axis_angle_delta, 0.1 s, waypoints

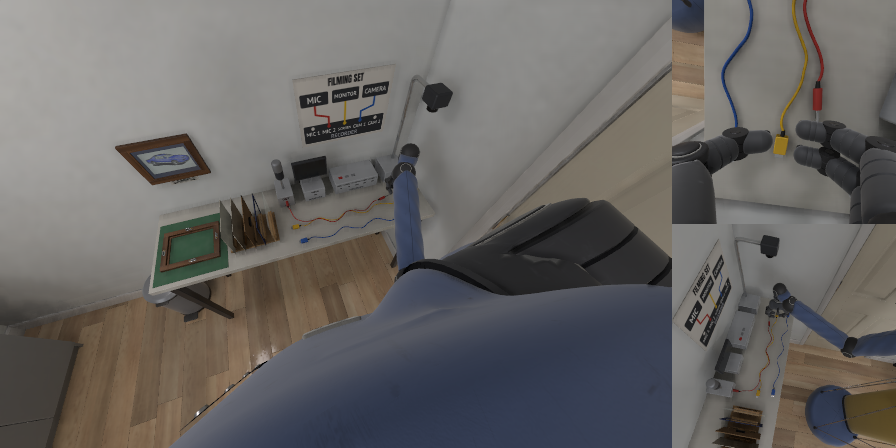R 618 -660 63, 1 0 -100, 100 -10 1, 23, tips 0 -24 159, 15 21 160, -15 22 160. Base. Camera 117 -45 931, 48 -26 -84, -48 -87 0

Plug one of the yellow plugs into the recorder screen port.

position: -0.1 0.1 0.1; rotation: -0.11 0.08 0.99 0.7; gripper: 2.4; thumb: 0.0 0.0 0.0; index: 0.0 0.0 0.0; middle: 0.0 0.1 0.0
base: -0.1 -2.4 0.0
